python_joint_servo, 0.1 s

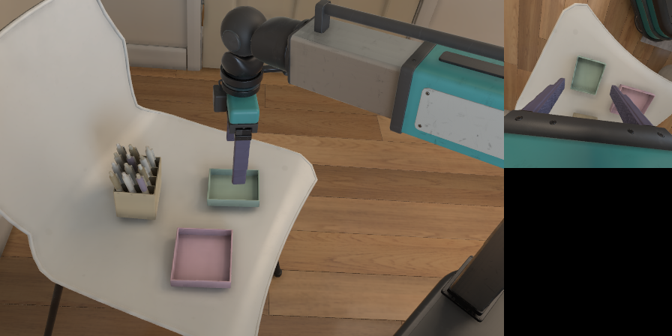R joints 81 81 140 0 -82 -43, 155 -642 566, 0 2 -100, 61 79 2, 102. Torso joints 419. Camera 632 -203 1252, -52 -43 -74, -71 70 9
arm.servo_j([1.410, 1.415, 0.140, 0.004, -1.430, -0.750])
arm.gripper.move(0.102)
torso.move(0.419)

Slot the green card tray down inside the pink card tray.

arm.servo_j([1.414, 1.369, 0.145, 0.007, -1.385, -0.641])
